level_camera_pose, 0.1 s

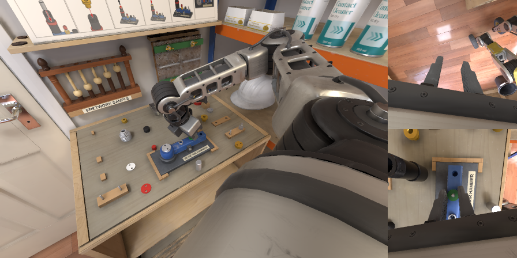R -8 388 373, 27 91 30, 74 0 -67, 21. L -407 232 -138, 0 100 0, 100 0 6, 35. Base. Head -49 44. Camera 471, 0 69 72, 100 0 0
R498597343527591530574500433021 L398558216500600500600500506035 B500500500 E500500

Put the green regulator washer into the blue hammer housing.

R498598343527591530574500433015
